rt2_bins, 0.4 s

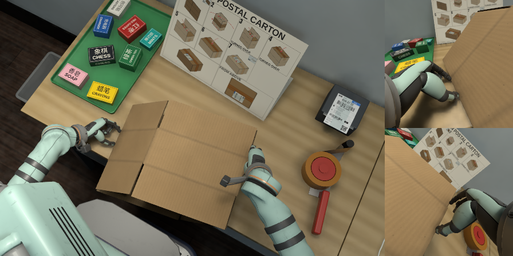R 436 -169 151, -2 13 -99, 98 20 0, 40, tips 9 4 104, 11 78 103, 5 36 62. L 354 234 14, 13 -60 -79, -98 -21 0, 20, tips 9 -17 105, 12 -63 106, 5 -37 55. Base. Camera 90 -176 1245, 31 16 -94, 49 -87 1

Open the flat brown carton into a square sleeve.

0 123 153 164 117 125 127 34 130 124 127 129 127 130 128 128 128 136 88 129 96 122 129 129 127 135 128 128 120 128 128 128 128 128 128 128
